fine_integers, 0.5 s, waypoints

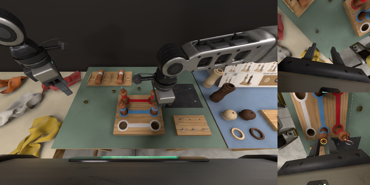R 305 -78 138, -1 0 -100, 99 11 -1, 27. L 340 290 197, 0 0 -100, -77 -64 0, 50. Base. Head 0 55. Camera 112 0 487, 57 0 -82, 0 -100 0
30452,-7840,13822,-20958,-23335,87,2673,34019,29015,19650,-28473,13266,-40,4975,0,0,0,5,9586

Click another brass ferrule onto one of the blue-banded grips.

30452,-7840,15222,-20991,-23415,21,1173,33951,28992,19667,-28473,13267,-44,4975,-41,0,0,1,9583
